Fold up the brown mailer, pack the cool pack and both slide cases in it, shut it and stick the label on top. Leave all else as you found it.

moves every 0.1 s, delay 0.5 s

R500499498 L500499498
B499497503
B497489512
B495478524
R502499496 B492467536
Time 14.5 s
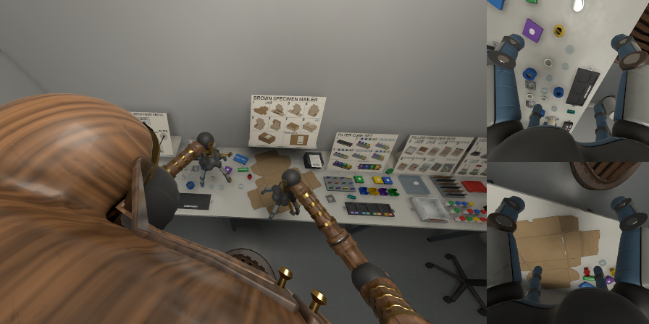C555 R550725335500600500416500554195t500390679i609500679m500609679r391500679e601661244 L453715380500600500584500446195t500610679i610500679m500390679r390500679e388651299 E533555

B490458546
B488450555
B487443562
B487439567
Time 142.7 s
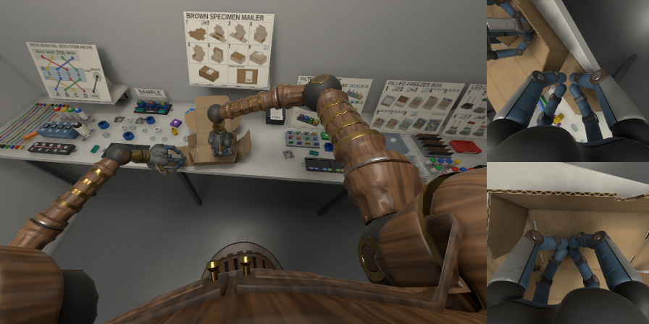C556 R469688393500600500422500563008t500486672i514499672m500514673r486499673e559574363 L415678376552573544506548412015t500517678i517500679m500483679r483500679e344625245 E492556

L524496503501516500500
L524498499500516500500
L525499496500515500500
Ri509500505 L523500492500515500500
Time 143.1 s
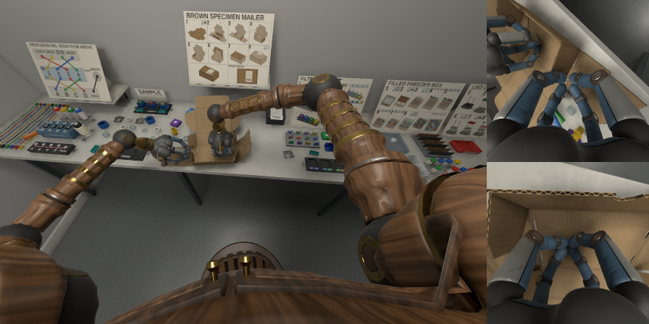C556 R469687393500600500422500563009t500486673i515499673m500514673r486499673e559574363 L422676384562573529484548414015t500517678i517500679m500483679r483500679e345620263 E492556

L518501491500513500500e507497518
L502500499500502500500i501499500e501497505
L484498509500491500500e496498494
L467496516e496496497
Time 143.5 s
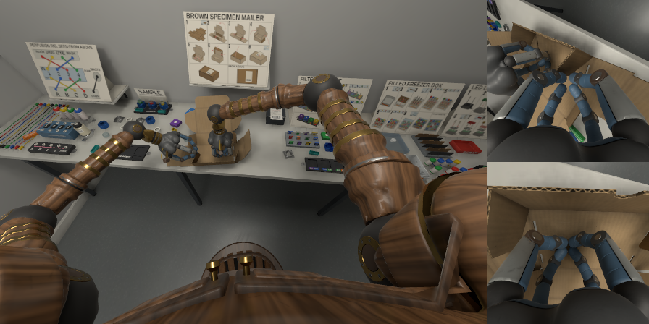C556 R469687393500600500422500563009t500486673i515500673m500515673r485500673e559574363 L432675384568572514464549420015t500517678i517500679m500483679r483500679e348618275 E492556

L458496519500499499500e500494508
L454497520500502498500e503494513
L454499521500502497500i500501500e505494515
L462500526501498496500e507495517
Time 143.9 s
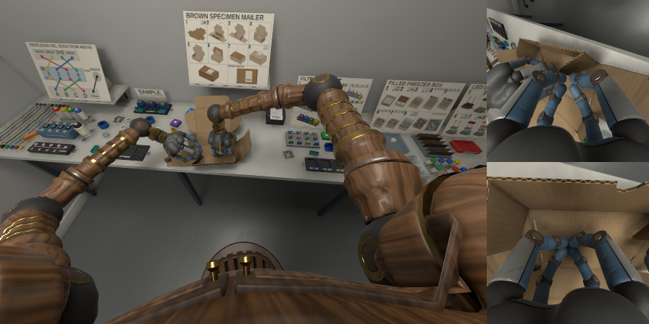C556 R469688393500600500422500563009t500486673i515500673m500515673r485500673e559574363 L435675383569572507456549424015t500518678i517500679m500483679r483500679e350618281 E492556

L471500533501493497500
L482500537500489499500
L491500537500485500500
L504499528500483501500e503501504
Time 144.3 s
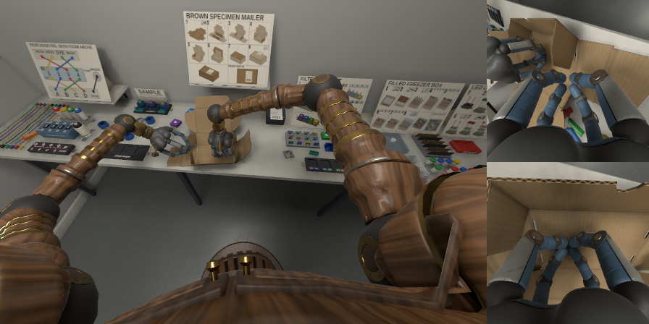C556 R469687393500600500422500563010t500486673i515500673m500515673r485500673e559574363 L417673391570570509460550423015t500518678i518499679m500483679r483500679e350615282 E492556

L517497515500483502500e495501492
L526494500500486503500
L531493489500491504500
L531492486499495505500
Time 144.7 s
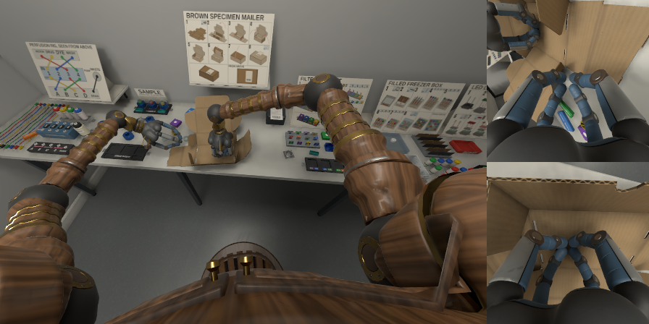C556 R469687393500600500422500563010t500486673i515500673m500515673r485500673e560574363 L405673406572567517470552420015t500518678i518500679m500483679r483500679e353613289 E492556

L530494489498496505500e495490500
L529496494498496504500e498489507
L528499497498497503500e502491511
L526503501497497504500
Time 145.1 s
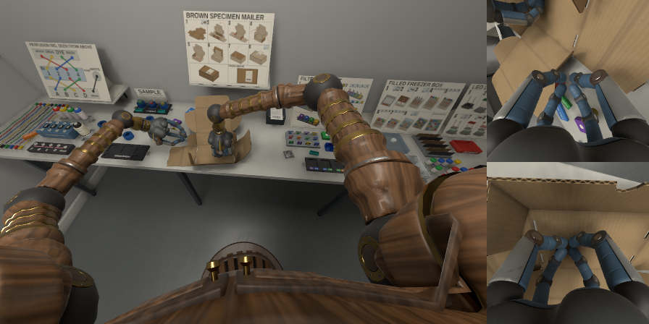C556 R469687393500600500422500563010t500486673i515500673m500515673r485500673e560573363 L412672411565570531487550415015t500518678i518500679m500483679r483500679e352613287 E492556

L525507504497497504500
L524510507498497504500
L517509507498496503500t500503500i504500500m500496500r496500500
L499498497499497501500t500506500i507500500m500492500r493500500
